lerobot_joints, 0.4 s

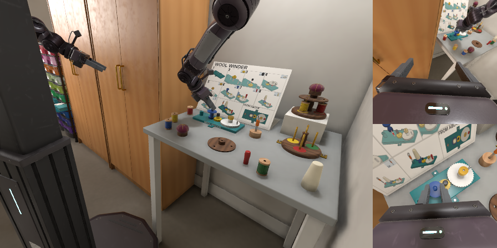R joints 27 44 -71 82 -6 -68 -60, 494 -331 78, 42 -50 -76, -77 -64 0, 25. L joints -32 71 -17 115 -10 14 -139, 373 195 226, 49 -72 -49, -80 -59 8, 110. Torso joints 945. Base. Camera -342 -480 347, 87 29 -40, 33 -94 5
{"right_j1.pos": 26.6, "right_j2.pos": 43.9, "right_j3.pos": -70.8, "right_j4.pos": 81.6, "right_j5.pos": -6.1, "right_j6.pos": -67.7, "right_j7.pos": -59.6, "right_grip.pos": 23, "left_j1.pos": -31.5, "left_j2.pos": 71.1, "left_j3.pos": -17.2, "left_j4.pos": 115.1, "left_j5.pos": -10.2, "left_j6.pos": 14.4, "left_j7.pos": -139.2, "left_grip.pos": 100, "t1.pos": 944.8, "forward.pos": 0.0, "left.pos": 0.0, "turn_left.pos": 0.0}

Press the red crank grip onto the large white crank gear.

{"right_j1.pos": 20.5, "right_j2.pos": 49.0, "right_j3.pos": -64.6, "right_j4.pos": 90.5, "right_j5.pos": -8.9, "right_j6.pos": -72.1, "right_j7.pos": -56.1, "right_grip.pos": 33, "left_j1.pos": -31.6, "left_j2.pos": 71.2, "left_j3.pos": -17.2, "left_j4.pos": 115.2, "left_j5.pos": -10.1, "left_j6.pos": 14.3, "left_j7.pos": -139.3, "left_grip.pos": 100, "t1.pos": 944.8, "forward.pos": 0.0, "left.pos": 0.0, "turn_left.pos": 0.0}
